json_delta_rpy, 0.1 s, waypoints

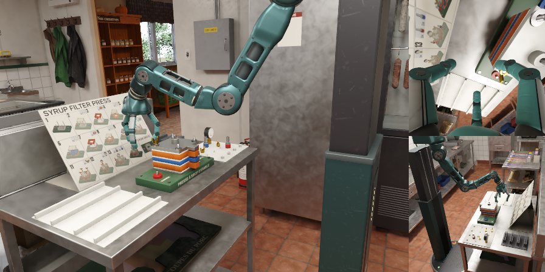R 540 152 134, 0 0 -100, -100 6 0, 86, tips 0 -53 152, 42 24 152, -46 26 152. Base. Camera -231 902 435, 53 -80 -27, -84 -54 -4

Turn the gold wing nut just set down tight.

{"arm": {"position": {"x": -33.1, "y": 14.3, "z": 0.0}, "rotation": {"roll": -0.4, "pitch": 0.1, "yaw": 0.2}, "grip": 0.60, "thumb": {"thumb_x": 0.0, "thumb_y": -0.3, "thumb_z": -0.1}, "index": {"index_x": 4.4, "index_y": 2.5, "index_z": 0.9}, "middle": {"middle_x": -0.6, "middle_y": -0.3, "middle_z": 0.0}}}
